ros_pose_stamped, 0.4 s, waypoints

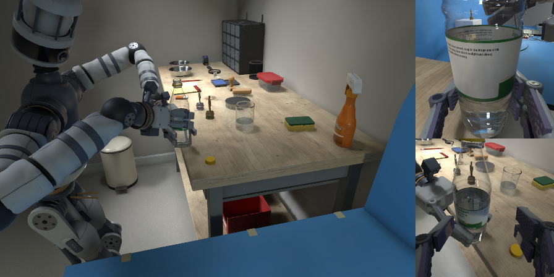R 378 -195 1045, 57 71 -41, 80 -60 8, 83. L 402 -140 970, 33 -92 -21, -94 -34 0, 59. Camera 317 -929 1352, 18 87 -45, 98 -22 -3
right_pose: {position: {x: 0.3781, y: -0.1946, z: 1.0447}, orientation: {x: -0.742, y: -0.396, z: -0.497, w: 0.213}}
right_gripper: {position: 0.0830}
left_pose: {position: {x: 0.4018, y: -0.1397, z: 0.9699}, orientation: {x: 0.635, y: -0.447, z: 0.517, w: 0.360}}
left_gripper: {position: 0.0589}

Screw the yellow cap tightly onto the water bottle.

right_pose: {position: {x: 0.4106, y: -0.2282, z: 1.0102}, orientation: {x: -0.784, y: -0.530, z: -0.306, w: 0.101}}
right_gripper: {position: 0.0727}
left_pose: {position: {x: 0.3665, y: -0.1357, z: 0.9673}, orientation: {x: 0.640, y: -0.440, z: 0.521, w: 0.354}}
left_gripper: {position: 0.0497}
